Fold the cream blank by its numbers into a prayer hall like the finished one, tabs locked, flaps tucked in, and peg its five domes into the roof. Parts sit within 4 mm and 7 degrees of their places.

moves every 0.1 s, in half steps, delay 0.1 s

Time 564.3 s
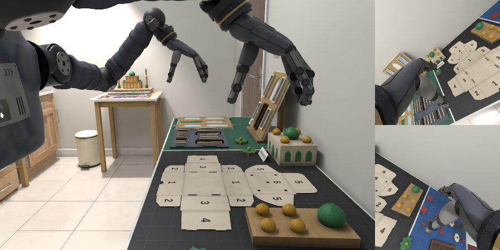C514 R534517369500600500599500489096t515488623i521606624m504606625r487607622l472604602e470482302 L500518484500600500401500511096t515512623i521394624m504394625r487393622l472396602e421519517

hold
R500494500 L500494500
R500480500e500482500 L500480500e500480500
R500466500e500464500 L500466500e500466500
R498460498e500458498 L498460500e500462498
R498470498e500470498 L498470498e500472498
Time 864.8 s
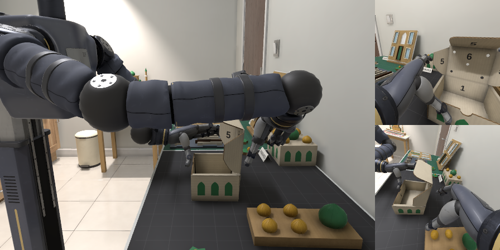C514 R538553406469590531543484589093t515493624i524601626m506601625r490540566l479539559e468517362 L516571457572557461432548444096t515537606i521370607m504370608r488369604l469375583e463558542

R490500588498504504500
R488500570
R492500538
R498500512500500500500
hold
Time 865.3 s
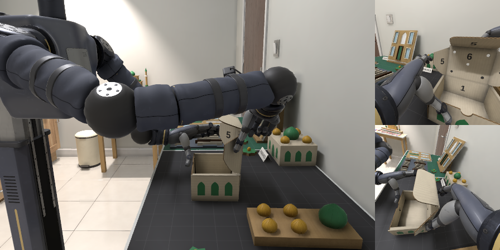C514 R536553423467590530545487588093t515493624i524601626m506601625r490540566l479539559e469521365 L516571457572557461432548444096t515537606i521370607m504370608r488369604l469375583e463558542

hold
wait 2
R498498500
R496496500 L498498500
hold
hold
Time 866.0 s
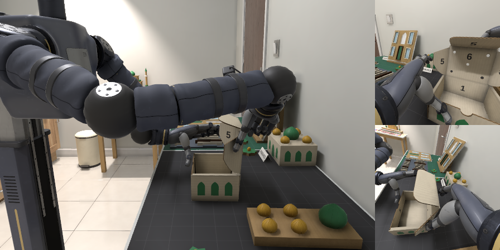C514 R536552423467590530545487588093t515493624i524601626m506601625r490540566l479539559e469521365 L516571457572557461432548444096t515537606i521370607m504370608r488369604l469375583e463558542

hold
R496500498500510500500 L500498492504506494500t500495505i500505505m500505505r500505505l502504505
R492500496500520500500 L498494486508510490500
R488500492500524500500 L498494490506506492500i500506505m500505504r500505504l502505505
R488500496500522500500e470502462 L498496494502504496500t500493505i500500499m500506504r500506504l501505505e508494500
R490500508498520500500 L494498494504508494500t500492506m500506504r500506504l501504504e508492506
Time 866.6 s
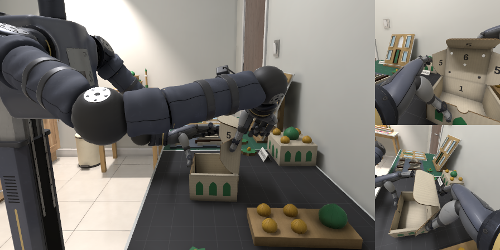C514 R535552422471590533555487583093t515492624i524601626m506601625r490540566l479539559e464523359 L516570455573555459432553449096t515532611i521375612m504375613r488374609l471379588e464557542

R490500520498518502500 L490496492506514490500t500496503m500505504r500508506l501505505
R490500528500514502500 L490496492506520490500t500505496m500505504r500504503l500503503
R492500530500508500500 L492496490506524490500t500507494m500505503r500504503l500504503
R498498528 L496498488504526492500m500505503r500504503l500504504
R498498528500498498500 L498500488502526494500t500497502i501501501m500501500r500500501l501500500
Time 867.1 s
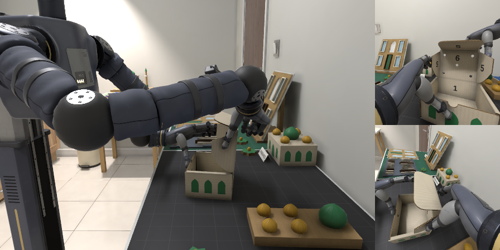C514 R532552427475590536566489574094t514492624i524601626m506601625r490540566l479539559e460523355 L514569452571551452430560461096t515531611i520373609m504383619r488382615l472386595e466554546

R488500520500496486500 L498500494t500486509i501507504m500502500l500499499
R474504510498496472500t501502501 L492500498502502498500t500481510i501510505m500504500
R466506502498498464500 L488502500502494498500t501474511i501513507m500507502r500500499
R464508500498498464500t501503501 L486504500502490500500t501476508i501512506m500507502r500501500
R468510502498500466500 L488504502500488502500t501485504m500505502r500502501l500502502e496512482
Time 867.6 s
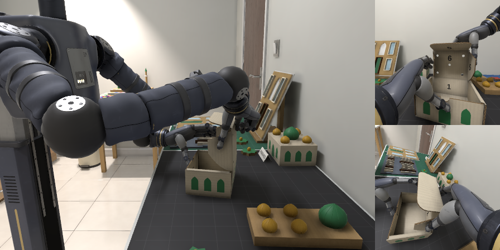C514 R529553431487593534562481576095t515491624i524601626m506601625r490540566l479539559e456525351 L512569451567550445428562469096t515518619i519380613m504388620r488383616l472386595e466553548

R470512504498500466500 L490506502498488502500t500493501i501504503m500503502r500504503l500504504
R470516504498500466500t501502500 L492508502498488504500t500502499i501500502m500501502r500505503l500505504
R470516502498500468500t501502500 L492508500498488506500t500508497i501498500r500505503l500505503
R480512502498498480500i501496500 L496504498498492504500t499512497i501498500m500500502r500506503l500505503
R494506502500498492500 Lt499508498m500501502l500504503
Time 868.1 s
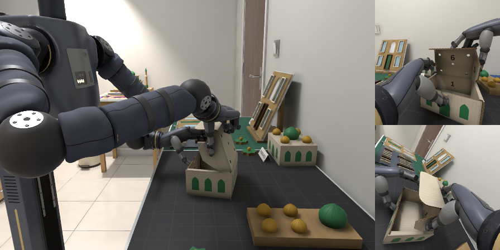C514 R522556431520593532552462576095t515492624i523604625m506601625r490540566l479539559e443529343 L509571452572551453431560460096t516505623i520388618m504394624r488388619l472392599e464557544

Li501500501l500502502
Rt500503501i502497501 Lt500498501i501503502m500503501r500503501l500502502
Ri502497501 Lt500496501
Lt500495501i501504502m500503500
Rt499503501i501496502 Lt500494502i501505503m500503500r500501500l500501500
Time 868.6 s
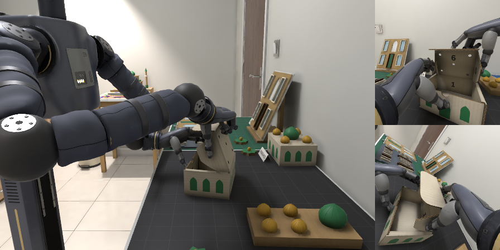C514 R521556432523592532550460577094t516492624i523602625m506601625r490540566l479539559e442529343 L509571452572552454431559458096t515512622i520387619m504396626r488394621l472396602e463557543

Lt500501500i501502501m500501499
Lt500501500i501502501r499502500l500501501
Lt500500501i501502501m500501500
R500502500500500500500t500501500i500495500m500496500
R500502502502502498500t499500500i500496500 L500500498i501503502r500501500
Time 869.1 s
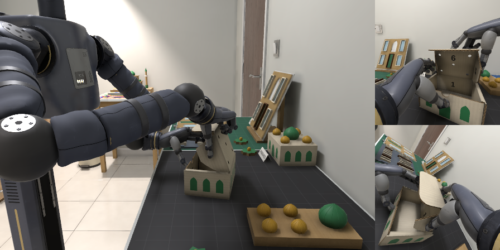C514 R521556432523592533550460577094t515492624i524601626m506601625r490540566l479539559e442529343 L509571451572552454431559459096t515510623i520389620m504399625r487396622l472397603e463557543

R500502504502504498500t500502501i500498500m500499500 L500500496t500498500i501503502m500501500r500502500l500501501
R500500506504504498500t500519503i500494502m500493500r500500499l500500499 L500500494t500497501i501504502m500501500
R500500506504502498500t501535503i499487503m500486500r500500497l500500497 L500502494t501493502i501509504m500506500r500507500l501505503
R500500504502502498500t502536502i500485503m500485500 Lt501492503i501509504m500507500
Rt502524499i500487501m500490499r500500497 L500500498t501494502
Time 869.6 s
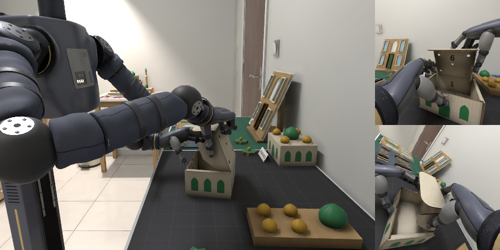C514 R521556432525591534552458574075t514504626i523597627m506591625r490540565l479539558e441530343 L509571451572552454431559459096t514507624i520391622m504402625r487400622l472400605e463557542

Rt501508498i501492499m500498499r500500497l501501498 Lt501495501i501505502r500502500l500501501
Rt500494498i501496499m500503500l501501498 Lt501494501i501505502m500502500r500503500l499501500
Rt500506496i501481497m500488499r500500497l501501498
Rt499506497i501483498m500488499l500500498
Rt498507499i501487499m500491500r500501497l500500498 Lm500501500
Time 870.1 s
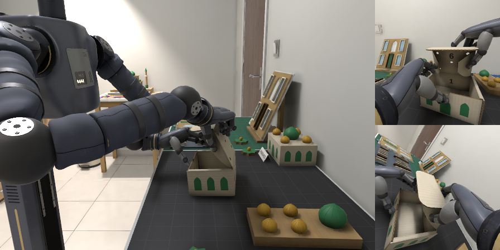C514 R521556433526590534552457574052t516517625i522587626m506582625r490540560l479540554e441531343 L509571450572552454431559459084t515503625i520399626m504408625r487407622l472406607e463558542

Rt499502500i501493500m500499501r500501499l500501499 Lr500501500l500500501
Rt499500500i501495500m500502501r499502500 Lm500501500
R500502500500498502500i500496500m500501500r500501501l500500501 L502502500498498502500l501502501
R506506502502500506500t500501500i500499500m500499500r500499500l500499500 L506504504496492504500t500499500m500497500r500497500l500498499
R508508504504500510500t500501500i500501500m500500499 L508508504492486508500t500503499i500498499m500493500r500493500l500495498
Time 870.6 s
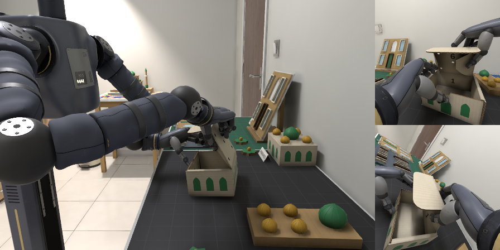C514 R521556433525590535553457574043t515519624i523581626m506574625r490542559l479541553e441531343 L509571451572552454431559458082t515502626i521401626m504409625r487408622l472406608e463558542

R506510500502496510500t500499500i500502500m500502500 L508508504490486510500t499505499m500491500r500491500l500493497
R504512496502492508500t500501500i500499500m500501500 L506508504492486512500t499505499m500493500
R502512496502490506500t500499500i501499500m500502500 L504506504492488512500i501499500
R500512496500492504500t499492500i501505500m500510500r500500502l500500502 L502504502492490510500i501499500
Rt499483499i502512499m500516500l500500503e504494500 L502502502
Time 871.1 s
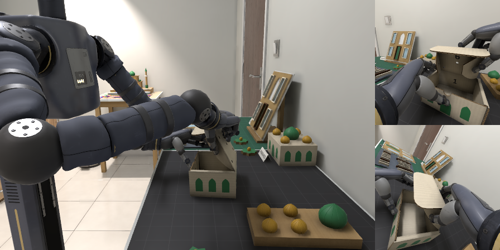C514 R523559432517591538553459574048t516517625i522586626m506575625r490540558l478540553e443532345 L511573452572555458432549446094t515508624i520399625m504399626r487398622l472400605e461561538

Rt499482499i502512499r500501504l500500503
Rt499486498i502509499m500508500r500500504l500500503
Rt500498500i502504500r500500504
Rm500500501r500500504l501499503 Li501502500
Rt501511501i500493501m500495500r500500502 Lt500499500
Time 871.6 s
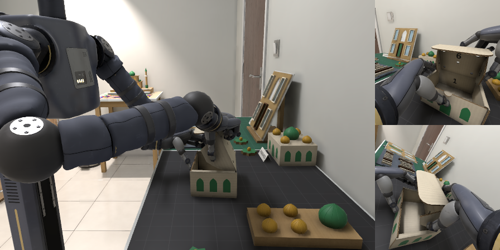C514 R523560432516591538552460575084t514497623i524601625m506591625r490540564l478540557e443531345 L511574452572556459432546443096t515509624i521397625m504399626r487398622l472400605e460561538

Rt501518501i499487502m500491500r500500498l501500499 Lt500498500
Rt501525500i499483502m500488499
Rt500515500i500489501m500494499r500500497l501500497 Lt500497501i500502501
Rt499507499i501489500m500495499r500500497l500500498
Ri501490499m500496500l500500498
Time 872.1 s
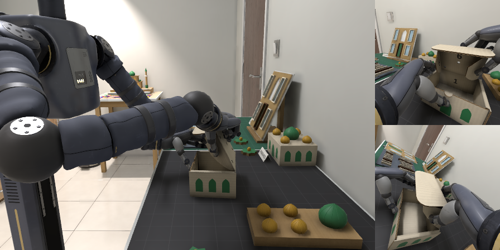C514 R523559432516591538552460575054t516517625i523592626m506580624r490540563l479540557e443531345 L511574452572556459432546443096t515509624i521399625m504399626r487398622l472400605e460561538

Rt499500500i501492500m500497501r500500497l500500498 Lt500496501
Rt498499500i501495500m500500501r500500497l500501498
Rt498498500r499501498 Lt500496501
R496502500500498496500t498498500i501497500m500502500r499502500 L500500498502496500500t500496501
R490506502498498488500t499498500m500502500r500501502l500499502 L496500498504492498500
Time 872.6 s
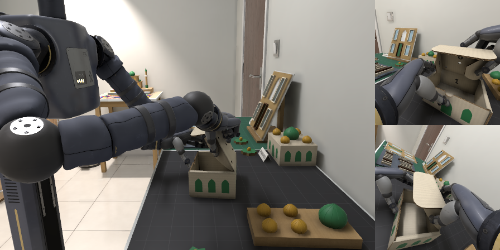C514 R523559432516591538552460575053t515514625i523589625m506577625r490540559l479541553e443531345 L511574452572556459432546443094t515509624i521400626m504399626r487398622l472400605e460561538

R484510502496500480500r500500503 L492500498504488496500t500495501i500499500e484518474
R484510502494500476500l500499503 L490502498506486496500e478522470
R488508502496496484500i500498500l500500501 L492502498506488496500e480518474
R496502500498492502500t500501500i500499500r500500498l500501499
R500498498498490518500t500499500i500501500m500502500 L502500502500494500500t500506498i500493497m500492498r500493499l500494496
